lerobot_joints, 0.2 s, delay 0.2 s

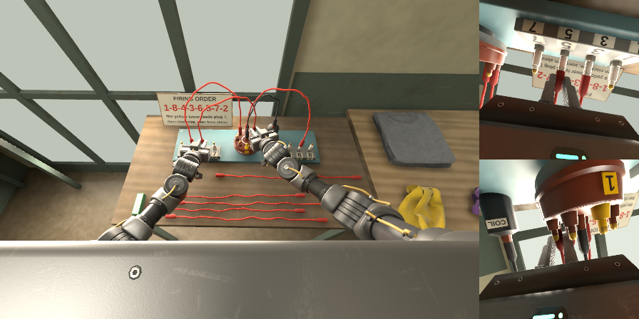R joints 26 11 -55 66 13 -17 33, 662 -67 122, 86 33 -39, -36 93 0, 16. L joints 11 11 -33 78 15 -24 19, 616 162 95, 88 -12 -46, 14 99 0, 16. Torso joints 919. Base. Head 0 60. Camera 107 -1 819, 51 0 -86, 0 -100 0
{"right_j1.pos": 26.2, "right_j2.pos": 11.5, "right_j3.pos": -54.5, "right_j4.pos": 66.3, "right_j5.pos": 12.9, "right_j6.pos": -17.5, "right_j7.pos": 33.4, "right_grip.pos": 14, "left_j1.pos": 10.5, "left_j2.pos": 10.6, "left_j3.pos": -33.4, "left_j4.pos": 77.6, "left_j5.pos": 14.6, "left_j6.pos": -23.6, "left_j7.pos": 18.7, "left_grip.pos": 14, "t1.pos": 919.1, "forward.pos": 0.0, "left.pos": 0.0, "turn_left.pos": 0.0, "pan.pos": -0.1, "tilt.pos": 60.0}

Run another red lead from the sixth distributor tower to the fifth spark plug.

{"right_j1.pos": 26.7, "right_j2.pos": 11.5, "right_j3.pos": -54.3, "right_j4.pos": 66.1, "right_j5.pos": 10.7, "right_j6.pos": -19.5, "right_j7.pos": 34.0, "right_grip.pos": 0, "left_j1.pos": 11.6, "left_j2.pos": 10.1, "left_j3.pos": -33.2, "left_j4.pos": 74.1, "left_j5.pos": 12.7, "left_j6.pos": -24.1, "left_j7.pos": 19.7, "left_grip.pos": 0, "t1.pos": 916.9, "forward.pos": 0.1, "left.pos": 0.0, "turn_left.pos": 0.0, "pan.pos": 0.0, "tilt.pos": 60.0}
